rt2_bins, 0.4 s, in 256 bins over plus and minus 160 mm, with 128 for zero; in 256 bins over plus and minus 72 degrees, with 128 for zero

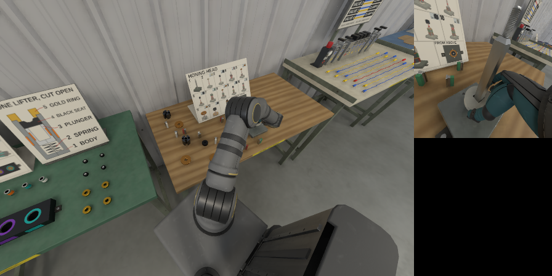R 220 -555 67, 46 4 -89, 7 -100 -1, 34, tips 13 7 104, 13 70 105, 5 37 53. Base. Camera -9 104 731, 42 -43 -80, -72 -70 0

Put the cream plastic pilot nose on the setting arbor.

0 128 128 117 128 128 128 196 128 128 128 128 128 128 128 128 128 128 128 128
